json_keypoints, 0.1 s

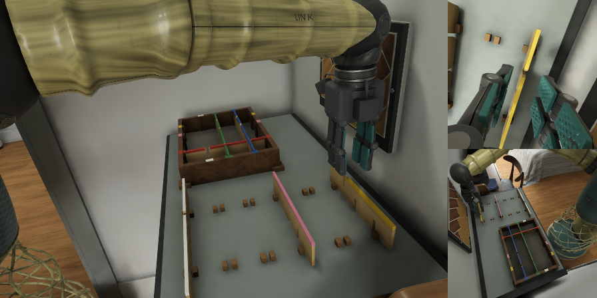R 958 -98 107, 0 0 -100, 100 7 0, 35. Camera 730 -582 410, 0 89 -45, 99 -6 -13
{"arm": {"points": [958.2, -98.0, 226.8, 930.7, -100.2, 106.8, 985.6, -96.3, 106.7]}}

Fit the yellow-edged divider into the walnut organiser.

{"arm": {"points": [958.3, -97.3, 223.6, 930.8, -99.5, 103.6, 985.7, -95.6, 103.6]}}
